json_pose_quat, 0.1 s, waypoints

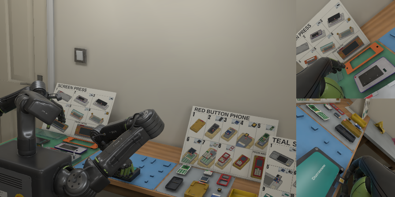R 348 -219 18, 3 0 -100, 8 -100 0, 3, tips 17 33 106, 19 59 108, 7 45 62, -10 43 56, -22 42 51. L 472 235 147, 0 0 -100, -100 0 0, 96, tips 15 12 123, 21 -106 124, 4 -106 125, -13 -107 122, -28 -104 102. Base. Camera -855 -837 726, 89 39 -25, 41 -91 6
{"right": {"position": [0.348, -0.219, 0.018], "rotation": [0.001, 0.999, 0.041, 0.017], "gripper": 0.003, "thumb": [0.017, 0.033, 0.106], "index": [0.019, 0.059, 0.108], "middle": [0.007, 0.045, 0.062], "ring": [-0.010, 0.043, 0.056], "little": [-0.022, 0.042, 0.051]}, "left": {"position": [0.472, 0.235, 0.147], "rotation": [0.001, 0.708, -0.707, -0.001], "gripper": 0.096, "thumb": [0.015, 0.012, 0.123], "index": [0.021, -0.106, 0.124], "middle": [0.004, -0.106, 0.125], "ring": [-0.013, -0.107, 0.122], "little": [-0.028, -0.104, 0.102]}, "base": [0.000, 0.000, 0.000]}

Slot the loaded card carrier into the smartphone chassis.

{"right": {"position": [0.351, -0.219, 0.017], "rotation": [0.008, 1.000, 0.015, 0.018], "gripper": 0.000, "thumb": [0.017, 0.037, 0.104], "index": [0.019, 0.054, 0.106], "little": [-0.021, 0.041, 0.051]}, "base": [0.001, 0.000, 0.000]}
